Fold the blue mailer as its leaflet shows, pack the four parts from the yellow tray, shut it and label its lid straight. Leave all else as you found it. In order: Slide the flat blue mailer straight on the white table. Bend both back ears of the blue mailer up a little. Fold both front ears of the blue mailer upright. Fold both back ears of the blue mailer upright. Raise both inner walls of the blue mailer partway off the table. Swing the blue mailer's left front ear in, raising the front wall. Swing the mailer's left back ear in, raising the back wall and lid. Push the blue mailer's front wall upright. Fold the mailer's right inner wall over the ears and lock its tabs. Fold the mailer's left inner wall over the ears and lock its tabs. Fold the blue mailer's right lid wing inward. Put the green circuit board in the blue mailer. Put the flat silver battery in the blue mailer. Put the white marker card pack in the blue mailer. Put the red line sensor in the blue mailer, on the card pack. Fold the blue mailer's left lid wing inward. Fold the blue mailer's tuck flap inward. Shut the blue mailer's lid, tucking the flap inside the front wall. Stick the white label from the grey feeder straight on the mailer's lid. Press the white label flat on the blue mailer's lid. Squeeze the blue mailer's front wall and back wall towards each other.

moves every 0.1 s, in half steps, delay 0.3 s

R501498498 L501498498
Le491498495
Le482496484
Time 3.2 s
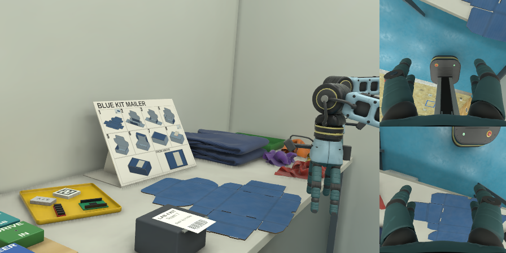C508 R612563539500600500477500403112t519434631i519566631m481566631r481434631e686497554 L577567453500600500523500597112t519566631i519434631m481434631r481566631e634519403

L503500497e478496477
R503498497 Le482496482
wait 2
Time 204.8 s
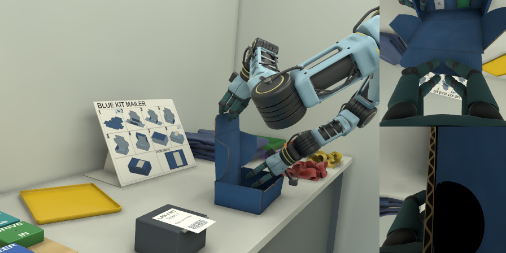C508 R560591567435567535452500412003t518490631i519509631m481510630r481490630e655529590 L531534544468583546443522421008t518512631i519488631m481489631r481512631e547515448

L522508490525500543500
L522510490525500543500
L522512490525500543500m500499500r500501500
L520514489525500543500
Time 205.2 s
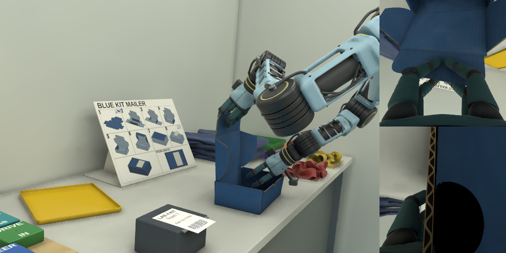C508 R560591567435567535452500412003t518490631i519509631m481510630r481490630e654529590 L532537544455572552440519423007t519511631i519488631m481488631r481511631e549517443

L519516491525500543500t499502501r500502501
Rt501520488r500527484 L519518491524500545500t499503501
L519520493524500545500
L517524491525500543500
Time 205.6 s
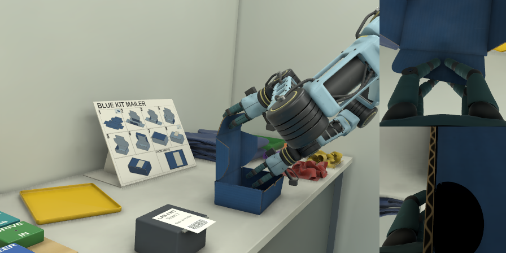C508 R560591567435567535452500412003t518490631i519509631m481510630r481490630e654529590 L535537542439551561435513425006t519510631i519488631m481488631r481511631e554522436

L517528491523500541500t499503501
L522532490520500537500
L524536491518500531500t500501500
L524540489513502521500t500499500r500502500
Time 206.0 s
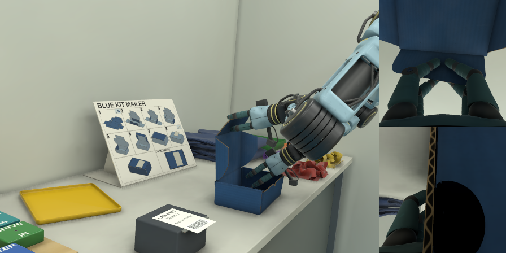C508 R560591567435567535452500412003t519490630i519509631m481510630r481490630e654529590 L537539541429525566433506426008t519512631i519488631m481488631r481512631e560526431

L522542488
L520542489500500500500r500501500
L517542491496500493500
L512538493494500486500
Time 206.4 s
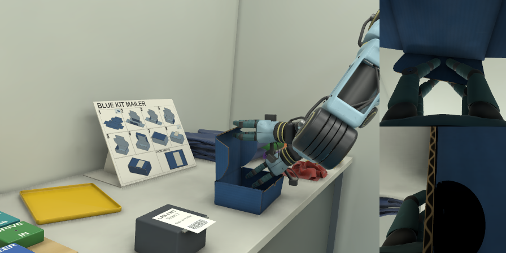C508 R560591567435567535452500412003t519490630i519509631m481510630r481490630e654529590 L541544539427507568432502427009t518513631i519488631m481488631r481513631e565529428

L509534497491500481500
L502532499489500476500e494496500
L500530500485500473500
L493528502484500470500r500500501
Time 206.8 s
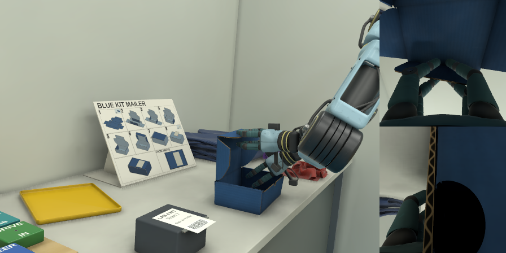C508 R560591567435567535452500412003t519490630i519509631m481510630r481490630e654529590 L544551538427511568432503427008t518513632i519488631m481488631r481513631e568531427

L490524505483500472500
L485520508487500475500r500500501
L485516508489500480500
L488510507r500502500
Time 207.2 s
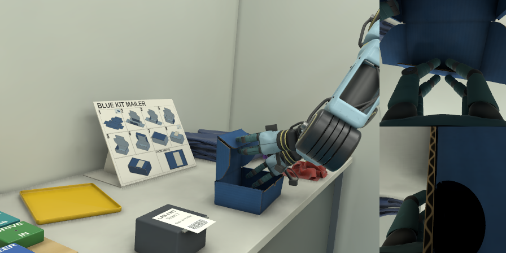C508 R560591567434567535452500412003t519490630i519509631m481510630r481490630e654529590 L544556538430527566433507426008t518513632i519488631m481488631r481512631e567530427

L494506505496500493500
hold
Lr500504501
hold
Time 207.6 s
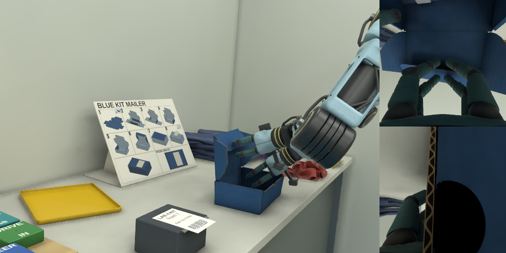C508 R560591567435567535452500412003t519490630i519509631m481510630r481490630e654529590 L542558539434538564434510426008t518513632i519488631m481488631r481510631e565529429

Rt500516492i500477487m500477487r500521489 L500498500t500505500i500494500m500495500r500510502
R501506502t500505498i500492497m500492497r500507497 L507488496499500498500t500517500i500482500m500483500r500525501
R501504502t500499500i500501500m500501500r500499500 L517474491497500495500m500483500r500528500
R501500502t500497500i500503500m500503500r500497500 L523458486496500493500r500525499
R504492501t500495500i500505500m500505500r500495500 L523448486r500518498
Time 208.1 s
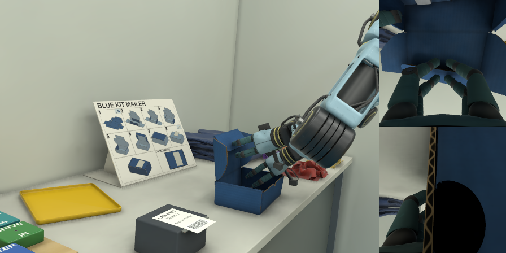C508 R560591567435567535452500412003t519490630i519509631m481510631r481490630e654529590 L542559539434539564434510426011t518514632i519487631m481487631r481512630e564529429

R519470491501500498500t500483500i500518499m500517500r500483500 L523442486496500493500
R537446480495498490500t500483500i500518499m500518500r500483500 L524440489497498491500r500505500
R548430473489498480500t500488500i500513500m500513500 L522436488493498488500r500500501
R550426473487498475500t500496500 L517436491491498483500r500495501
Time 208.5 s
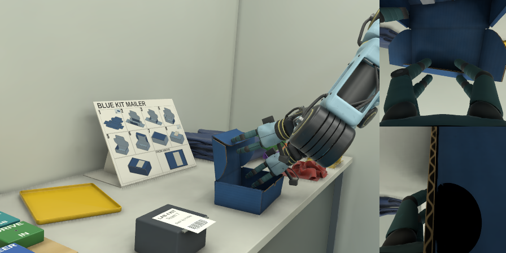C508 R561590567434566536452500412011t519487631i519513631m481513631r481487631e655529590 L545553537436543564434511426042t518529632i519471631m481471631r481538630e564528428

R546426479484498470500r500498500 L506442495487500475500r500490501e470484529
R541426483482498469500 L492448500483500468500r500489501
R536424492480500469500 L480454502480500463500
R530418497480500469500 L477458501479500460500
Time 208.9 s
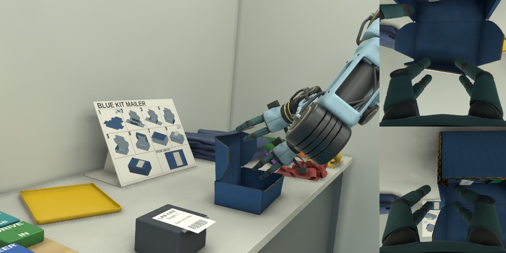C508 R567581564440574532453500412043t519470631i519529631m481530631r481471631e658526594 L549543535438549561435513425043t518530632i519470631m481470631r481541630e562527429

R526410504478500470500 L473468498477498459500
R522404509477500472500e478462531 L470478495477498459500
R517402513475500472500 L467488492479498460500
R510402516475498472500 L463496491479500460500
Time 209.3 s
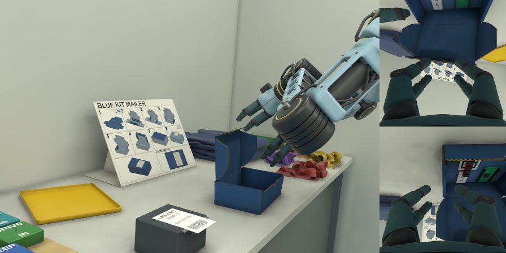C508 R574568562454586522453498412044t519470631i519530631m481530631r481470631e657522599 L547535535451567555439518423043t518530632i519470631m481470631r481531631e556524435

R495402515475498472500 L459502490479500460500
R481406515475498472500 L458508487479500460500
R464410516475500472500e426462509 L458510487479498460500
R453416517475500473500e421444512 L456512487479498460500
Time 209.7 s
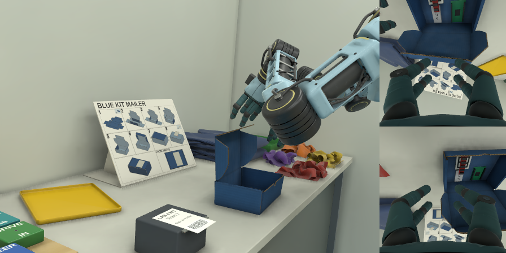C508 R577552564469594510452493412044t519470631i519530631m481530631r481470631e654516604 L541533534468584545444522420043t518530632i519470631m481470631r481530631e552521441

R444428520475500473500e421432512 L456514487479498460500
R437446521475498473500e427432507 L457516485479500460500e478468531
R432474523475500473500e429438499 L457516485479500460500e472460529
R427500526476500476500e431456485 L457516485479498460500e468450530
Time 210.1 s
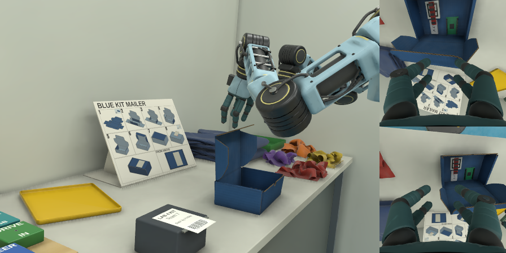C508 R572537566485599495451488413044t519470631i519530631m481530631r481470631e643509606 L534535532490594533450524417043t518530632i519470631m481470631r481530631e549518446

R424524531476500476500e428474470 L455514484478498462500e471446535
R421540532476500476500 L454514486478498462500e475444542
R419552532476500476500 L454516486478498462500e479442554
R424554529477500478500 L458514487480498463500e487446563
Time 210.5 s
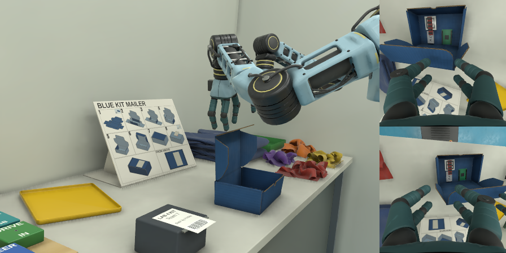C508 R561531570501598480449483415044t519470631i519530631m481530631r481470631e630499606 L527538530513597520456524414043t518530632i519470631m481470631r481530631e545511451

R448540520486500485500 L472508489487498475500
hold
hold
hold
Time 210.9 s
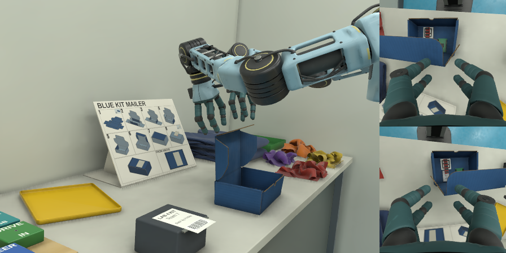C508 R547538576516592465447478418044t519470631i519530631m481530631r481470631e615496596 L519541527536593508462523410043t518530632i519470631m481470631r481530631e541502459

hold
L502500499500500500500
hold
R505500497
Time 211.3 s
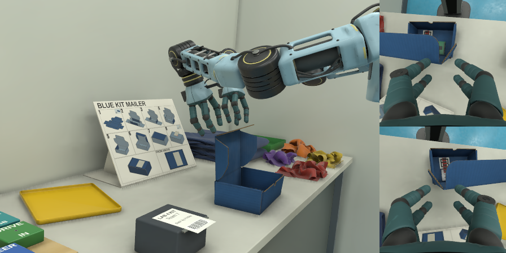C508 R544541577519591463446478419044t519470631i519530631m481530631r481470631e611495592 L518541526541591506464522409043t518530632i519470631m481470631r481530631e541500462

R512498495501502502500 L507498496501502502500
R519506493498504506500 L515506492506500502500e496504478
R526520489489508509500 L524522489513496498500e498516458
R529534486482510511500 L528534483519490491500
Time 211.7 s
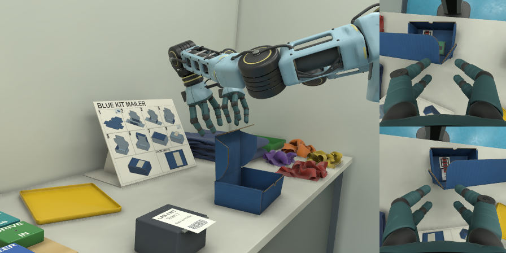C508 R544541577519591463446478419044t519470631i519530631m481530631r481470631e611495592 L518541527541591506464522409043t518530632i519470631m481470631r481530631e541500462

R527538485478512512500 L528540483522488488500
R523538486478512512500 L524538489523488486500
R514538488478512512500 L518538495522490488500
R505532485480510511500 L515534505520490489500
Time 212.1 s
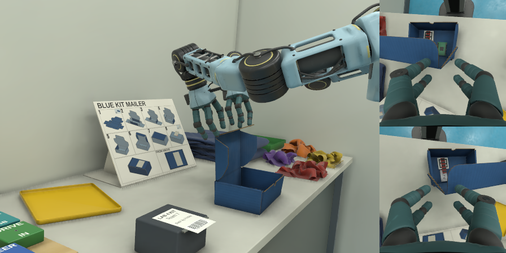C508 R547544575513590458444472422044t519470631i519530631m481530631r481470631e617499596 L521544525541590512466527410043t518530632i519470631m481470631r481530631e541503455

R496524480483508509500 L514528515517490491500
R489516474487506509500 L518518524514492494500
R487510469489504507500 L518512529509494497500
R497504470498504512500 L525506522509498505500t501500499
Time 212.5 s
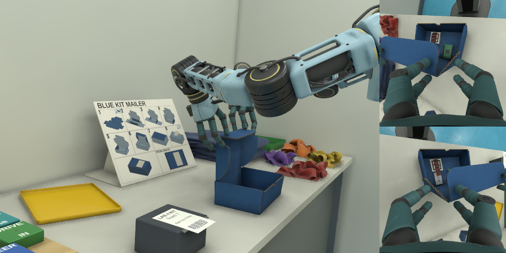C508 R550550573504585447441459430044t519470631i519530631m481530631r481470631e624506599 L524550524547585526474541413043t518530632i519470631m481470631r481530631e543509448

R515504471508502523500 L534506506513498519500
R535504475517502532500 L543506490519500533500
R546506474521500540500 L550508480521500540500e531532411
R548508473521500542500 L551510476523500542500e535528412
